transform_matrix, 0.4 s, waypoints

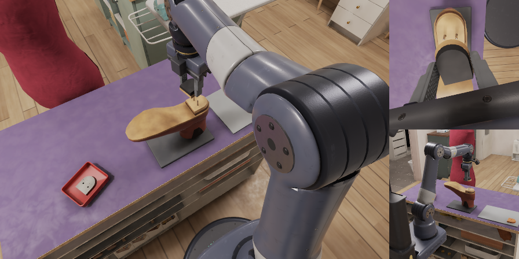R 522 -52 266, -1 1 -100, -97 -26 1, 46. Base. Camera 153 136 731, 45 -24 -86, -49 -87 -2
matrix: 0.257 -0.966 -0.012 0.522 -0.966 -0.257 0.005 -0.052 -0.008 0.011 -1.000 0.266; gripper: 0.046
base: 0.000 0.000 0.000

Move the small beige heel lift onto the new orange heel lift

matrix: 0.195 -0.981 -0.007 0.520 -0.981 -0.195 0.006 -0.204 -0.007 0.006 -1.000 0.247; gripper: 0.035
base: 0.000 0.000 0.001
